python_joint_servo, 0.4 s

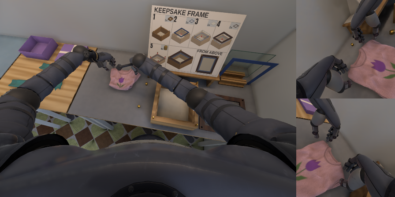R joints 41 -1 -58 66 11 -62 39, 590 85 837, 0 0 -100, 95 31 0, 28, tips 15 26 124, 21 68 126, 4 68 125, -13 69 122, -28 70 109. L joints 44 40 -57 70 72 -44 -22, 619 249 837, 0 0 -100, -79 62 0, 28, tips 15 -25 124, 21 -68 125, 4 -69 125, -13 -69 122, -28 -71 109. Torso joints 781. Base. Head 0 66. Camera 110 0 1468, 41 0 -91, 0 -100 0
right.servo_j([0.723, -0.026, -1.018, 1.151, 0.195, -1.074, 0.688])
right.gripper.move(0.028)
right.move_thumb(0.015, 0.026, 0.124)
right.move_index(0.021, 0.068, 0.126)
right.move_middle(0.004, 0.068, 0.125)
right.move_ring(-0.013, 0.069, 0.122)
right.move_little(-0.028, 0.070, 0.109)
left.servo_j([0.772, 0.705, -0.988, 1.225, 1.257, -0.771, -0.386])
left.gripper.move(0.028)
left.move_thumb(0.015, -0.025, 0.124)
left.move_index(0.021, -0.068, 0.125)
left.move_middle(0.004, -0.069, 0.125)
left.move_ring(-0.013, -0.069, 0.122)
left.move_little(-0.028, -0.071, 0.109)
torso.move(0.781)
base.move(0.000, 0.000, 0.000)
head.move(-0.001, 1.151)

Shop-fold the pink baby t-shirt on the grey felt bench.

right.servo_j([0.748, -0.021, -1.075, 1.113, 0.222, -1.036, 0.727])
right.gripper.move(0.027)
right.move_thumb(0.015, 0.025, 0.124)
right.move_index(0.021, 0.069, 0.125)
right.move_middle(0.004, 0.069, 0.125)
right.move_ring(-0.013, 0.068, 0.122)
right.move_little(-0.028, 0.071, 0.109)
left.servo_j([0.767, 0.684, -0.992, 1.195, 1.255, -0.756, -0.399])
left.move_middle(0.004, -0.068, 0.125)
head.move(0.001, 1.150)
